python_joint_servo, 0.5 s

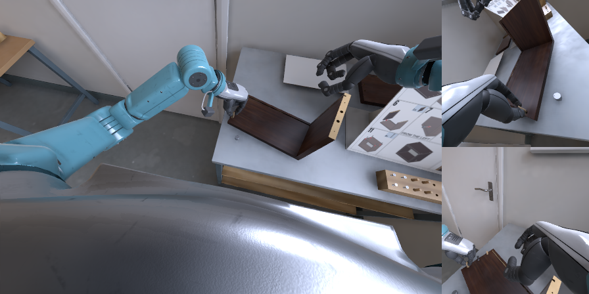R joints 65 66 -47 132 70 -60 69, 466 -156 993, -5 57 -82, 100 9 0, 11, tips 17 29 107, 18 66 108, 6 44 74. L joints 48 24 -49 114 46 -79 4, 456 30 828, -1 0 -100, -54 84 0, 0, tips 15 -37 125, 18 -57 126, 6 -44 66. Torso joints 237. Base. Head 12 69. Camera 152 11 1264, 35 7 -93, 21 -98 0
right.servo_j([1.137, 1.147, -0.816, 2.305, 1.225, -1.047, 1.212])
right.gripper.move(0.011)
right.move_thumb(0.017, 0.029, 0.107)
right.move_index(0.018, 0.066, 0.108)
right.move_middle(0.006, 0.044, 0.074)
left.servo_j([0.835, 0.422, -0.848, 1.992, 0.803, -1.381, 0.070])
left.gripper.move(0.000)
left.move_thumb(0.015, -0.037, 0.125)
left.move_index(0.018, -0.057, 0.126)
left.move_middle(0.006, -0.044, 0.066)
torso.move(0.237)
base.move(0.000, 0.000, 0.000)
head.move(0.207, 1.200)

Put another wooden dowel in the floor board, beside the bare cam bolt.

right.move_thumb(0.017, 0.028, 0.107)
left.servo_j([0.823, 0.426, -0.853, 1.984, 0.796, -1.365, 0.062])
left.move_thumb(0.014, -0.040, 0.124)
left.move_index(0.018, -0.054, 0.125)
left.move_middle(0.006, -0.044, 0.067)
